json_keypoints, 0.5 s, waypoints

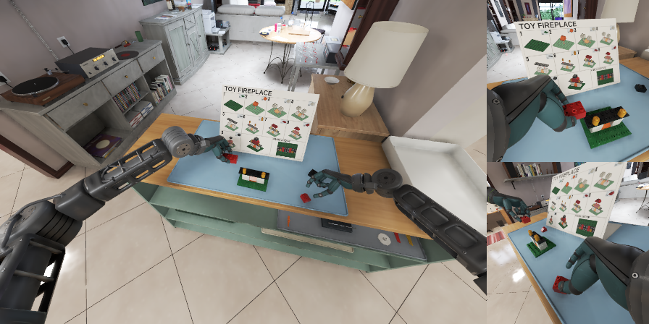R 596 -184 55, -36 59 -73, 85 52 0, 19, tips 15 23 125, 15 71 126, 6 44 74, -10 40 66. L 636 163 119, -1 -52 -85, -100 3 0, 12, tips 16 -29 124, 15 -69 125, 6 -43 67, -10 -40 59. Base. Camera 234 16 617, 61 13 -78, 21 -98 0
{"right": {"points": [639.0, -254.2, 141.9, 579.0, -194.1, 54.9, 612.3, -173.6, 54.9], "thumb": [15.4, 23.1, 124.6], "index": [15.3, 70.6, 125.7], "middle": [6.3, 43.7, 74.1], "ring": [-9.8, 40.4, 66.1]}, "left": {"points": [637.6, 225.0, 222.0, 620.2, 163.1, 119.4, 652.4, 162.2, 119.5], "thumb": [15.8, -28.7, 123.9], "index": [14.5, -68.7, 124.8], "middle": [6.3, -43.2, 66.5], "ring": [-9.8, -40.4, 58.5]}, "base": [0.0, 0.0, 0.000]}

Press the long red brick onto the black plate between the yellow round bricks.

{"right": {"points": [638.8, -254.2, 142.1, 579.0, -194.1, 55.0, 612.1, -173.7, 55.0], "thumb": [15.5, 23.2, 124.6], "index": [15.2, 70.6, 125.7], "middle": [6.3, 44.0, 73.3], "ring": [-9.8, 40.1, 65.7]}, "left": {"points": [651.7, 126.2, 207.7, 639.7, 64.6, 104.9, 659.6, 63.7, 105.1], "thumb": [19.2, -58.3, 112.6], "index": [20.2, -38.9, 113.2], "middle": [6.3, -44.2, 63.4], "ring": [-9.8, -41.2, 57.3]}, "base": [-0.2, 0.0, 0.000]}
